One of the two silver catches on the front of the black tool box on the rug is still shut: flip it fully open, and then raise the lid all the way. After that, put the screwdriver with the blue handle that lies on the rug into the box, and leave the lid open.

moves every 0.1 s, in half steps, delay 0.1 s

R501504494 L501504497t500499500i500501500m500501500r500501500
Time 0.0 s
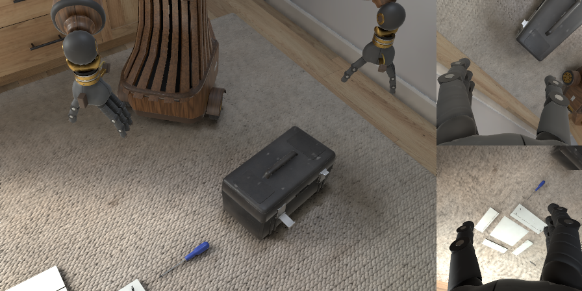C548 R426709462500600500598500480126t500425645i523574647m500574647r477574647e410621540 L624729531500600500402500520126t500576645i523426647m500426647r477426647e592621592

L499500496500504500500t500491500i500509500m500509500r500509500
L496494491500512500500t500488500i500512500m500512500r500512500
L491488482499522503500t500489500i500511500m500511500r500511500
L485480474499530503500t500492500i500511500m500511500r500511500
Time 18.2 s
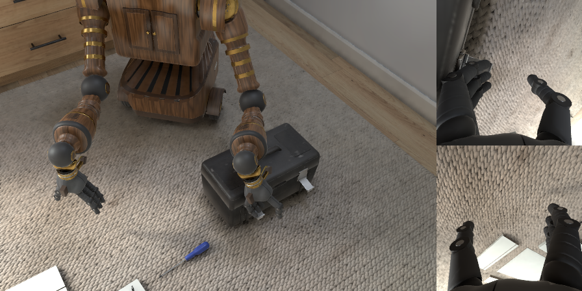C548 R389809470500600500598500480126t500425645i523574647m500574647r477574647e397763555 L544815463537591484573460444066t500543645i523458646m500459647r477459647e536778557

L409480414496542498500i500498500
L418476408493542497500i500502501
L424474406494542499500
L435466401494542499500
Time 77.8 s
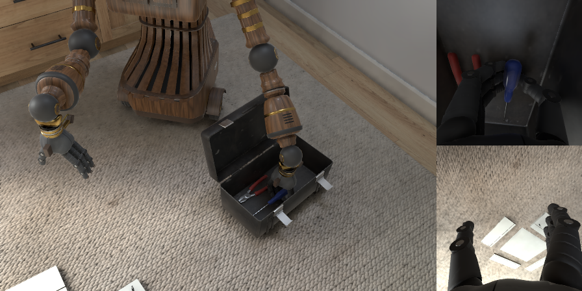C548 R389762470500600500598500480126t500425645i523574647m500574647r477574647e397716555 L564845505496600505566506425021t500523645i523487647m500484646r477487646e542731560

Lt500503500i500496500m500496500r500496500
Lt500506500i500491500m500492500r500491500
Lt500516500i500486500m500484500r500482500
Lt500515500i500482500m500485500r500482500
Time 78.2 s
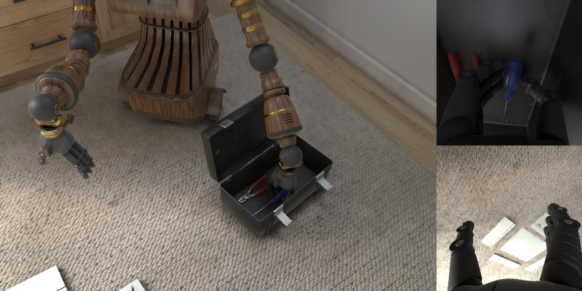C548 R389762470500600500598500480126t500425645i523574647m500574647r477574647e397716555 L564845505496600505566506425032t500528645i523480647m500478647r477480646e542731560

Lt500511500m500489500
Lt500503500
Lt500501500
Lt500501500
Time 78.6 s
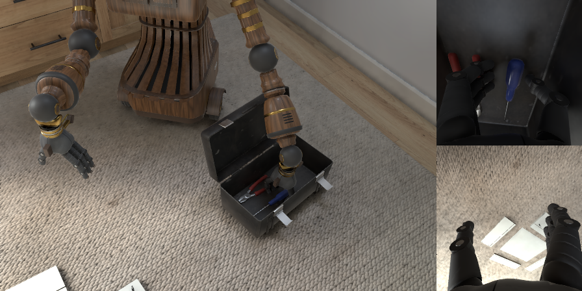C548 R389762470500600500598500480126t500425645i523574647m500574647r477574647e397716555 L564845505496600505566506425056t500538645i523465647m500465647r477465646e542731560

hold
L502504496
L502498496t500502500
L502488496
L501476497
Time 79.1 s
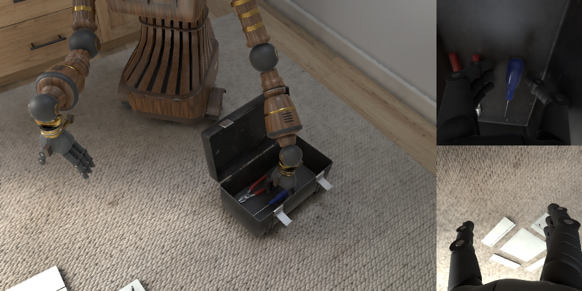C548 R389762470500600500598500480126t500425645i523574647m500574647r477574647e397716555 L564844505496600505566506425056t500538645i523464647m500465647r477465646e542731562

L498464501502500503500
L498454504506500506500
L496438505509500506500t500498500
L494424506511500509500
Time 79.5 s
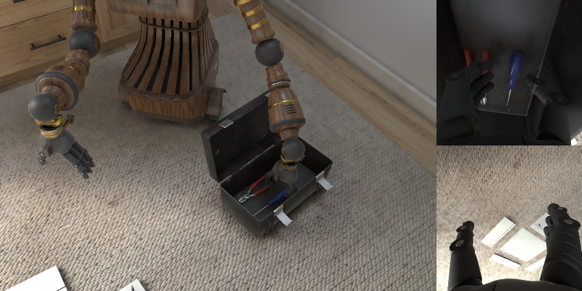C548 R389762470500600500598500480126t500425645i523574647m500574647r477574647e397716555 L564834506494600508566510425057t500540645i523464647m500465647r477465646e548732570

L494414506512500511500
L498412504509500511500
L503410498507500507500
L508406490506500506500
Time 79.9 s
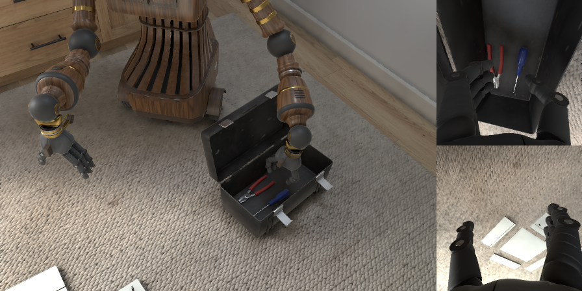C548 R389762470500600500598500480126t500425645i523574647m500574647r477574647e397716555 L563814507488598515565519426056t500538645i523464647m500465647r477465646e558728577

L512404485
L515410483
L515420483
L512434485
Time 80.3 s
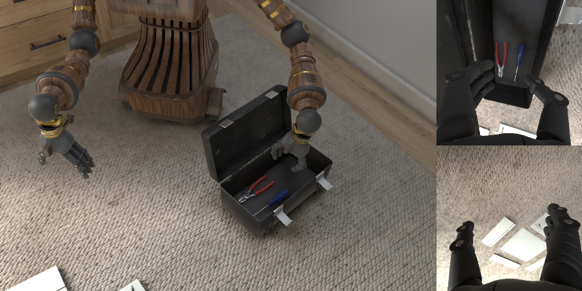C548 R389762470500600500598500480126t500425645i523574647m500574647r477574647e397716555 L565793504486598517564522427056t500538645i523464647m500465647r477465646e569720578

L509452489
L507472493
L502490496
hold
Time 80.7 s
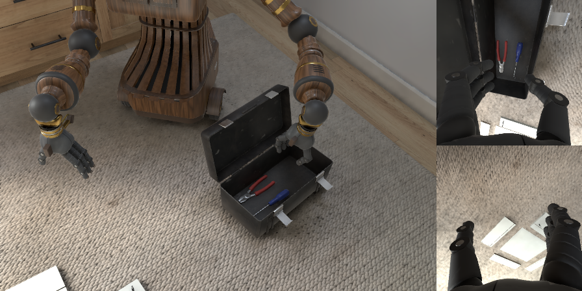C548 R389762470500600500598500480126t500425645i523574647m500574647r477574647e397716555 L567783502486598517564522427056t500538645i523464647m500465647r477465646e574714577

L500502500
hold
hold
hold
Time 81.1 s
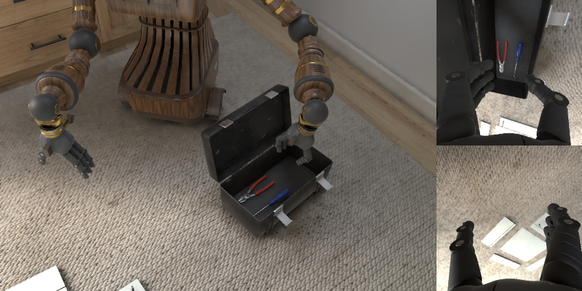C548 R389762470500600500598500480126t500425645i523574647m500574647r477574647e397716555 L567783502486598517564522427056t500538645i523464647m500465647r477465646e575714577

hold
hold
hold
hold
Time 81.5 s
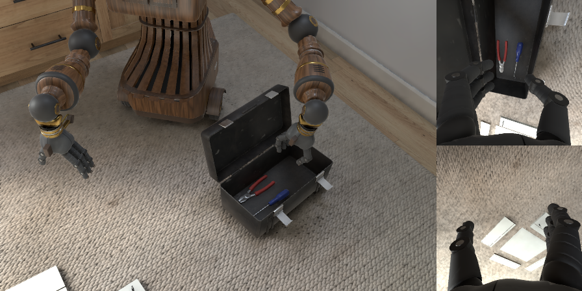C548 R389762470500600500598500480126t500425645i523574647m500574647r477574647e397716555 L567783502486598517564522427056t500538645i523464647m500465647r477465646e574714577

done
